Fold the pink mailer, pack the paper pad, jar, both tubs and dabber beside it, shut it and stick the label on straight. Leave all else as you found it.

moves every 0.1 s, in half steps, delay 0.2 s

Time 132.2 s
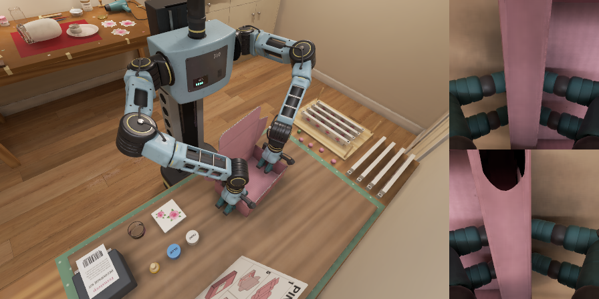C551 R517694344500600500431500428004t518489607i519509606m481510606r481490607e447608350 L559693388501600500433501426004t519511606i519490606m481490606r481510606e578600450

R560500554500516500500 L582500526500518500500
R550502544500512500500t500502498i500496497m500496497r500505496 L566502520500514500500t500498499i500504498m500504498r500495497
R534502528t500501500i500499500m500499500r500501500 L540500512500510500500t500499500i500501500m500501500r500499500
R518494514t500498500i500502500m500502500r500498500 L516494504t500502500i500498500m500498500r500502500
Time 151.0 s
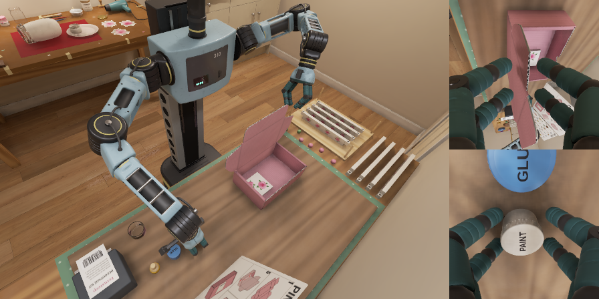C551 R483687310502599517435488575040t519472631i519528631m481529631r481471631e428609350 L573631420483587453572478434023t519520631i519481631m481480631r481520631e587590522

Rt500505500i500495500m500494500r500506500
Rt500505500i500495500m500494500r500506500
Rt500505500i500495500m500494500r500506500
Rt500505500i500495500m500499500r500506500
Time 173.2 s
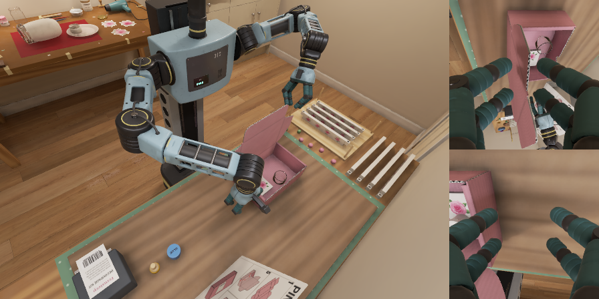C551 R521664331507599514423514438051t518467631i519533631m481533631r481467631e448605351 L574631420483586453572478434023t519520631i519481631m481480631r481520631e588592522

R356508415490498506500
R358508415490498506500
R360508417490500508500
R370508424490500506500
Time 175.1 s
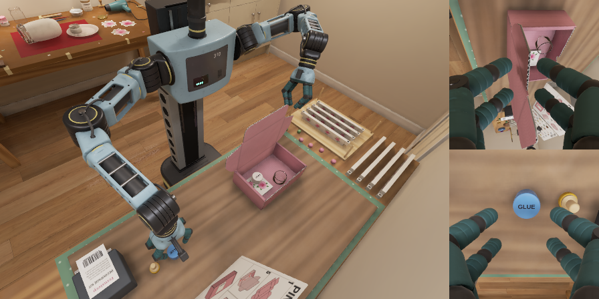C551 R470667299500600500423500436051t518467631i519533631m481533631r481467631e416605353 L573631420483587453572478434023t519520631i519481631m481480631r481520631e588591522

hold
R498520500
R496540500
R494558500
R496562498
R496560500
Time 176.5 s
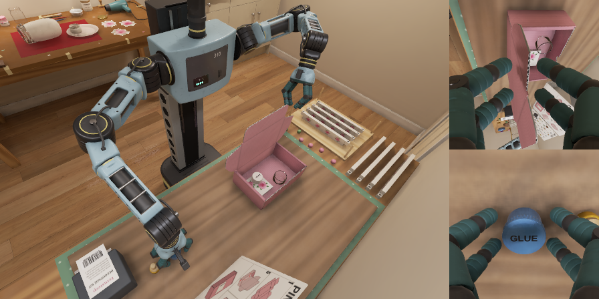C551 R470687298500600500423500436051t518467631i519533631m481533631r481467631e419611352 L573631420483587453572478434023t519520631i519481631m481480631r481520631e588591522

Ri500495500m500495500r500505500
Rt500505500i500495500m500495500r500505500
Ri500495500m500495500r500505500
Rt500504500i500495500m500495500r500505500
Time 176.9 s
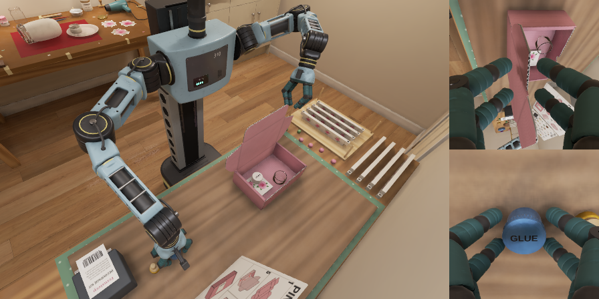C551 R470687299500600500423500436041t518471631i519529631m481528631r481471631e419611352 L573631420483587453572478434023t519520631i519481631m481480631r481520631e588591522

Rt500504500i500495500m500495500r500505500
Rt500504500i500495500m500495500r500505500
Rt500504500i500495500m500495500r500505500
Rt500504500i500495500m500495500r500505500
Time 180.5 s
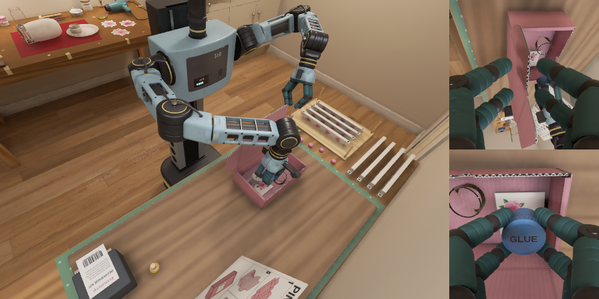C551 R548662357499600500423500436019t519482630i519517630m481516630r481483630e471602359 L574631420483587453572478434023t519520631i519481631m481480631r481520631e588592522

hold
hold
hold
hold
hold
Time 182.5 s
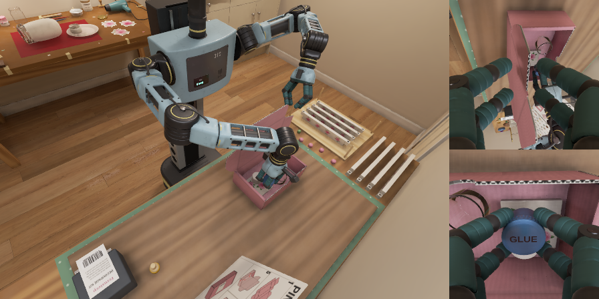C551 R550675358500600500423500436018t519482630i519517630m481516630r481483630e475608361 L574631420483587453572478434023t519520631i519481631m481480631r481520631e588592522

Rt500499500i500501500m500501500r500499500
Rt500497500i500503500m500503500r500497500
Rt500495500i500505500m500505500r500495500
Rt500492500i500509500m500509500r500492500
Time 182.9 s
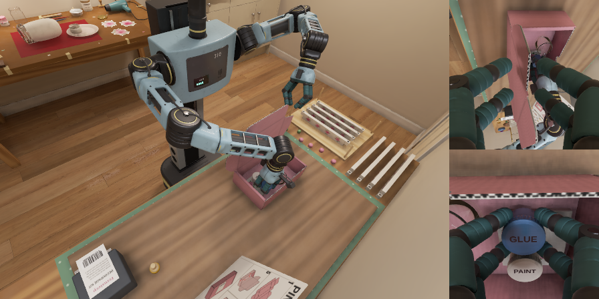C551 R550683359500600500423500436021t519481630i519518630m481517630r481482630e475611361 L574631420483587453572478434023t519520631i519481631m481480631r481520631e588592522

Rt500492501m500509501r500492501
Rt500496501m500506501r500495501
Ri500502500
R498500500t500501500
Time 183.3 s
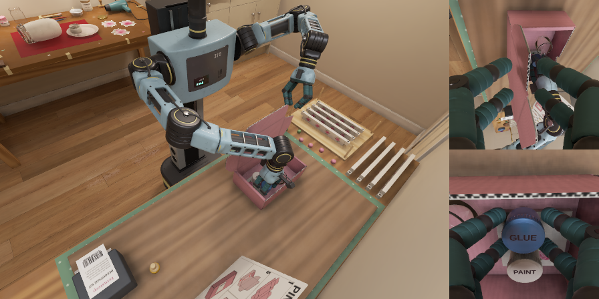C551 R550683359500600500423500436036t519474630i519526631m481525631r481475631e475611361 L574631420483587453572478434023t519520631i519481631m481480631r481520631e588592522

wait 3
R496478500
R494452498m500498499r500502499
R482414484t500504499i500494499m500493498r500507498
R464392462500502500500t499500500i500500501m500499500r500501500
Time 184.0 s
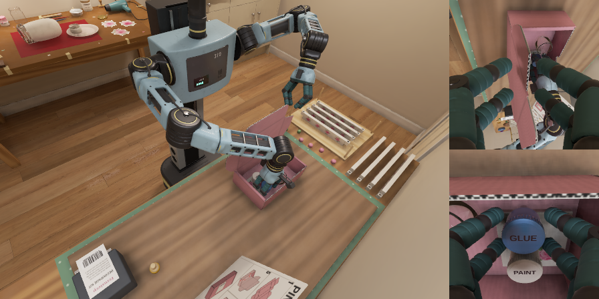C551 R550683358500600500423500436039t519473631i519527631m481527631r481473631e475611361 L574631420483587453572478434023t519520631i519481631m481480631r481520631e588592522

R428406430502510500500t500505499i500493499m500493499r500507499
R394438404504524500500t500499501i500501501m500503501r500498501
R378470396510542500500
R378486398514558498500
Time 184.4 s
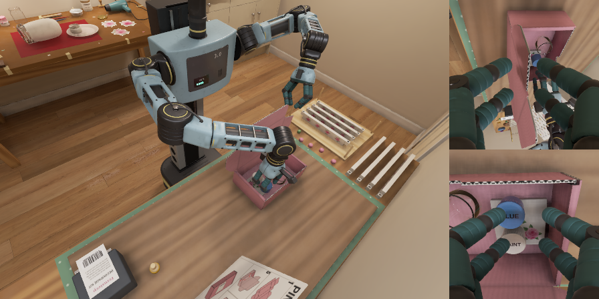C551 R545668353501600500422500437034t518475630i519525631m481524631r481476631e469604358 L574631420483586453572478434023t519520631i519481631m481480631r481520631e588592522

R376492402516572498500t500499500m500502500
R370494404516578498500e392498484
R364496403518582498500r500499500
R362496405518582498500
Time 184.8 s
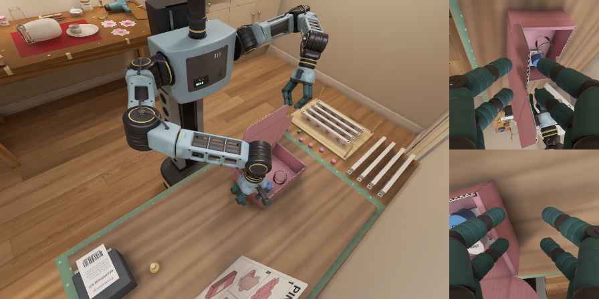C551 R526664336503600506407505463035t519474631i519525631m481526631r481475631e450603351 L574631420483587453572478434023t519520631i519481631m481480631r481520631e588592522

R368496411516580498500
R372496416516578500500
R372496416516578500500
R368496413516580498500
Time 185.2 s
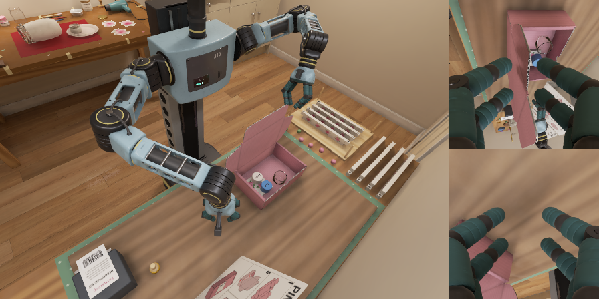C551 R503663319510599513401508511036t519474631i519526631m481526631r481474631e431604350 L573631420483587453572478434023t519520631i519481631m481480631r481520631e588592522

R364496411516582498500
R366496413516580498500
R380496424514572498500
R402498438512558500500
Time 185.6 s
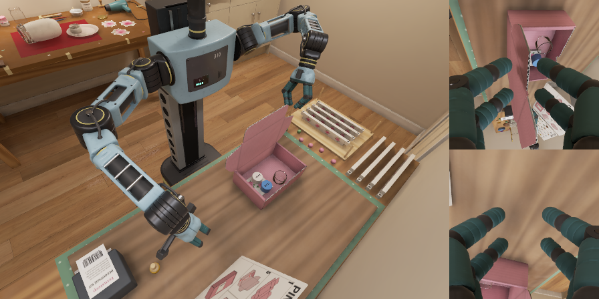C551 R482663304518597517417506555036t519474631i519526631m481526631r481474631e420605352 L573631420483587453572478434023t519520631i519481631m481480631r481520631e588592522

R428496454508544500500
R448498468506532500500
R470498482
hold
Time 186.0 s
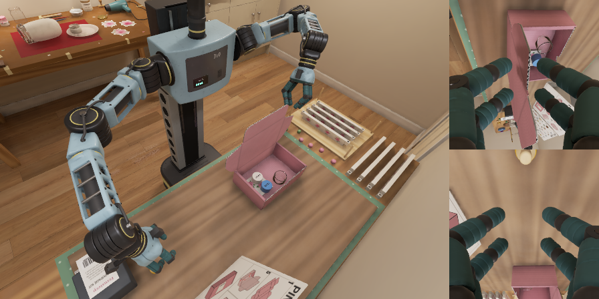C551 R464662292526595517443501582036t519474631i519526631m481526631r481474631e417607353 L573631420483587453572478434023t519520631i519481631m481480631r481520631e588592522

hold
hold
hold
hold
hold
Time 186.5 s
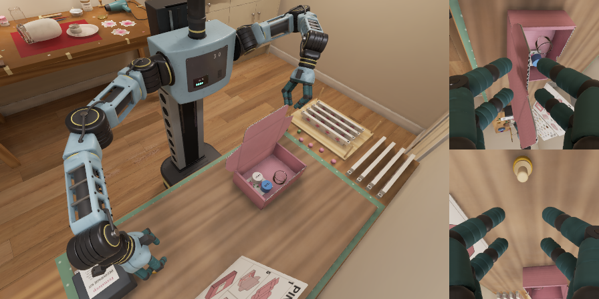C551 R460662290527595516449500586036t519474631i519526631m481526631r481474631e417607353 L573631420483587453572478434023t519520631i519481631m481480631r481520631e588592522

R502498504
hold
R502498504
R500498504500502500500
hold
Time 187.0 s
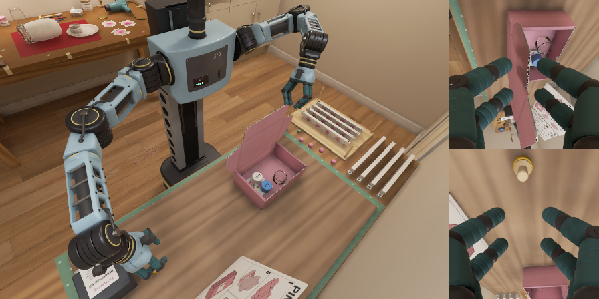C551 R461662290527595516449500586036t519474631i519526631m481526631r481474631e417607353 L573631420483587453572478434023t519520631i519481631m481480631r481520631e588592522

hold
R500498502
R500510502
R498534500
R498554500
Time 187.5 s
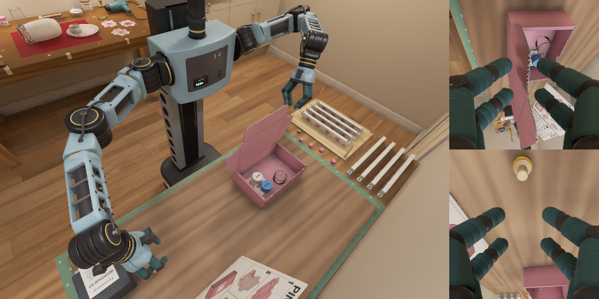C551 R461662290527595516450500587036t519474631i519526631m481526631r481474631e417607353 L573631420483587453572478434023t519520631i519481631m481480631r481520631e588592522

R496566500e512516496
R498564500
R498558500
R500548502498500500500
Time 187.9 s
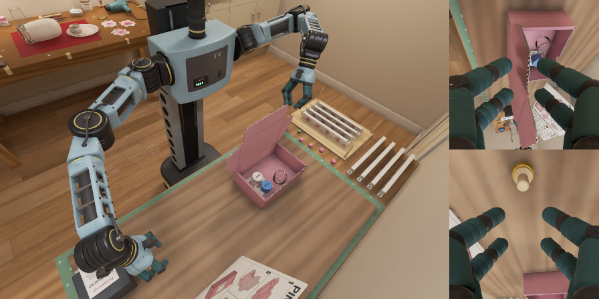C551 R460670290527595516450500587036t519474631i519526631m481526631r481474631e418609352 L573631420483587453572478434023t519520631i519481631m481480631r481520631e588592522

R500546504
R500536502
hold
hold
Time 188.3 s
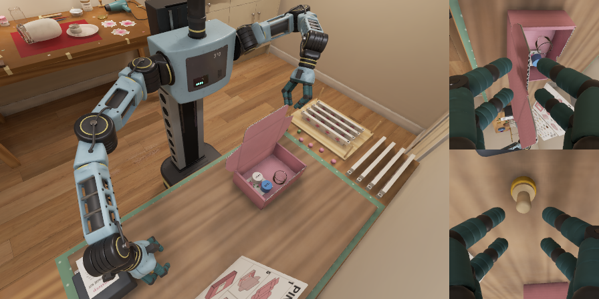C551 R460679290527595516450500587036t519474631i519526631m481526631r481474631e420612352 L573631420483587453572478434023t519520631i519481631m481480631r481520631e588592522

hold
Rt500505500i500495500m500495500r500505500
hold
Rt500505500i500495500r500505500
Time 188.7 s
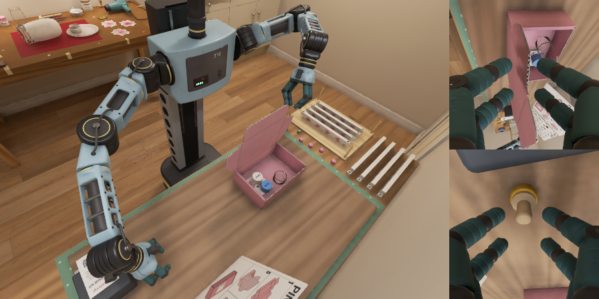C551 R460682289527595515450500587036t519474631i519526631m481526631r481474631e420613352 L573631420483587453572478434023t519520631i519481631m481480631r481520631e588592522

Rt500505500i500495500m500495500r500505500
Rt500505500i500495500m500495500r500505500
Rt500505500i500495500r500505500
Rt500505500i500495500m500495500r500505500
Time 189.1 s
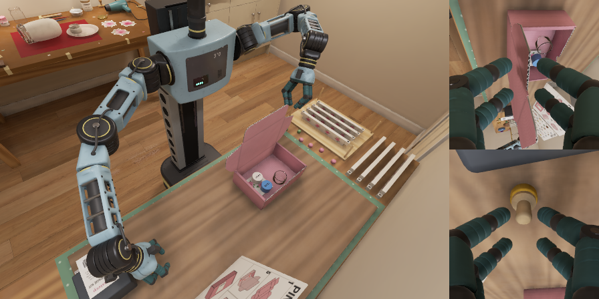C551 R460682289527595515450500587024t519480631i519520631m481521631r481479631e420613352 L573631420483587453572478434023t519520631i519481631m481480631r481520631e588592522

Rt500505500i500495500m500495500r500505500
Rt500505500i500495500r500505500
Rt500501500i500499500m500495500r500505500
Rm500495500r500505500
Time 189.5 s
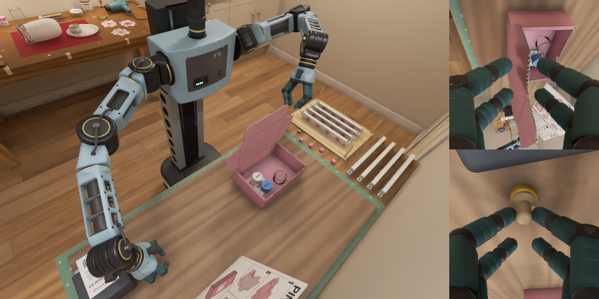C551 R460682289527595515450500587013t519486631i519515631m481515631r481485631e420613352 L573631420483587453572478434023t519520631i519481631m481480631r481520631e588592522

Rr500505500
Rm500495500r500505500
Rm500495500r500505500
Rm500495500
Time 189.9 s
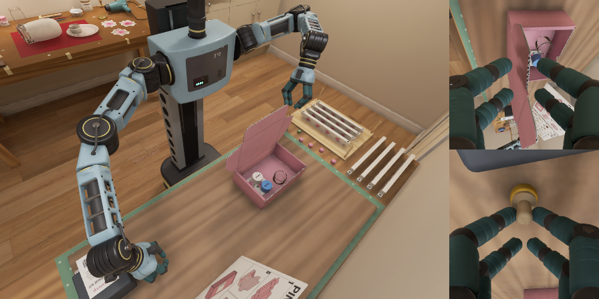C551 R460682289527595515450500587012t519486631i519515632m481510631r481491631e420613352 L573631420483587453572478434023t519520631i519481631m481480631r481520631e588592522

Rt500504499i500494498m500496499r500505498
Rt500508497i500487495m500491495r500511494
Ri500489496m500492495r500510495
Rt500508497i500488496m500491495r500510495
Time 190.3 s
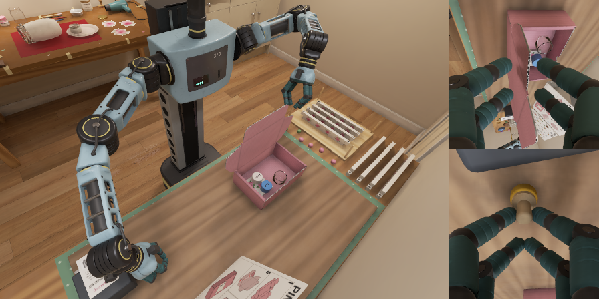C551 R460682289527595515450500587012t519486631i519514632m481507632r481494632e420613352 L573631420483587453572478434023t519520631i519481631m481480631r481520631e588592522

hold
hold
R498482502
R504464506
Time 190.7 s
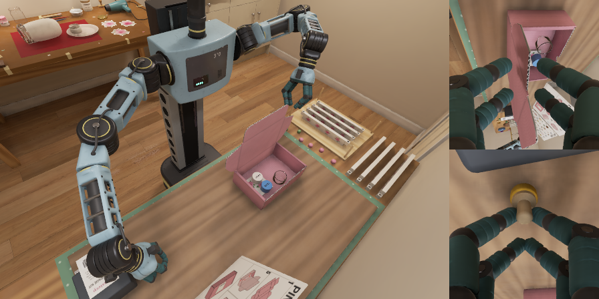C551 R460682289527595515450500587009t519488631i519513631m481507630r481495631e420613352 L573631420483587453572478434023t519520631i519481631m481480631r481520631e588592522

R528438526
R560418550500498500500
R592420578500496500500
R616432594500492500500t500508497i500486494m500489495r500511494
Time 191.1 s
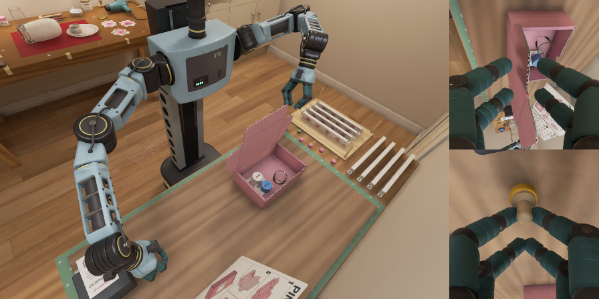C551 R462677290527595515450500587009t519488631i519513632m481507630r481495631e418611352 L573631420483587453572478434023t519520631i519481631m481480631r481520631e588592522

R626450600502492500500t500510496i500484493m500487494r500513493
R626462600502490498500t500511496i500482492m500485493r500515492
R628468602502490498500t500512495i500480491m500483491r500517491e536480490
R632468607502490498500t500514494i500478489m500481490r500519489e550480486
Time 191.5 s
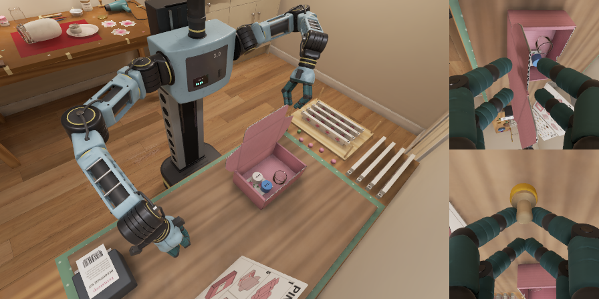C551 R479666304526595515447501585009t519488631i519513631m481507630r481495630e414607353 L573631420483587453572478434023t519520631i519481631m481480631r481520631e588591522

R630468606502490500500m500481489
R628470604502490500500
R630472606502490498500
R632476609500490498500
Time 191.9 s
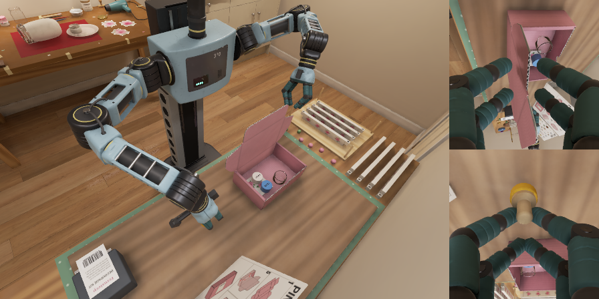C551 R500660321525595517443500582008t519488631i519512631m481506630r481496630e421604352 L573631420483587453572478434023t519520631i519481631m481480631r481520631e588591522

R626484610500492498500
R620494610500492498500
R610500604502494498500e596492506
R598506596e588490512
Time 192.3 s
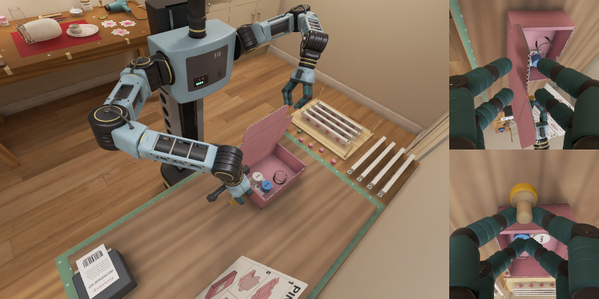C551 R520657337524595518439500579008t519488631i519512631m481506630r481496630e435602350 L573631420483587453572478434023t519520631i519481631m481480631r481520631e588591522

R576506576e572494512
R552504552500498498500
R528500528
Rt500511495i500481491m500484492r500516491
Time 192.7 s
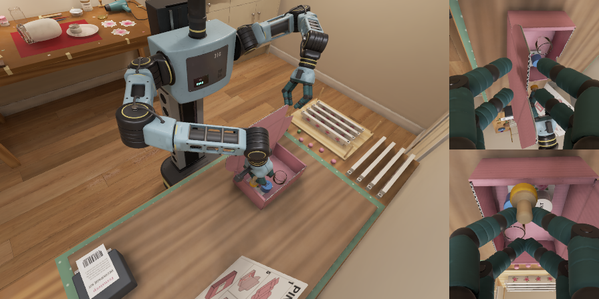C551 R540657355523595520436500577008t519488631i519512631m481506630r481496630e450600351 L574631420483587453572478434023t519520631i519481631m481480631r481520631e588592522

Rt500507497i500487494m500490495r500510495
R498500502t500506498i500489496m500492497r500508496
hold
Rr500509496
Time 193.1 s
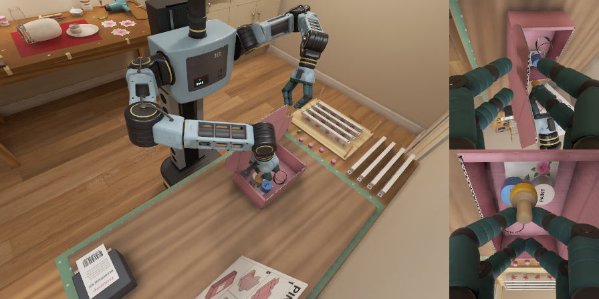C551 R543657359524595520435500576008t519488631i519512631m481506630r481495630e454600352 L574631420483587453572478434023t519520631i519481631m481480631r481520631e588591522

Rm500491496
R496498500
hold
R494498498
R496500500
hold
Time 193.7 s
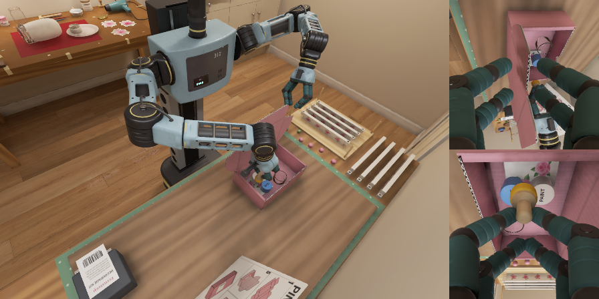C551 R543657359524595520435500576009t519488631i519513631m481507631r481495631e453600352 L574631420483587453572478434023t519520631i519481631m481480631r481520631e588591522

hold
R498532500
R498566500
R498594500
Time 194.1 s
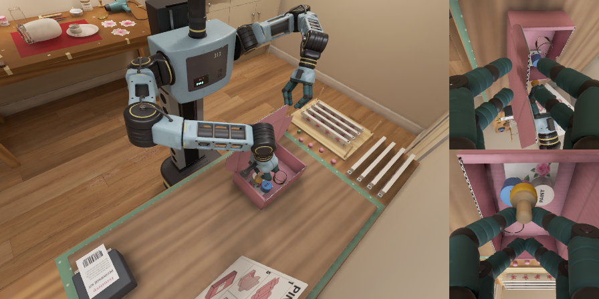C551 R543658359524595520435500576009t519488631i519513631m481507631r481495631e453600352 L574631420483587453572478434023t519520631i519481631m481480631r481520631e588591522

R498598500t500508497i500488495m500490495r500510495
R496582500t500509497i500486494m500488494r500512494
R496560502t500507497i500488495m500490495r500510495
R496532502t500502499i500496499m500497499r500503499
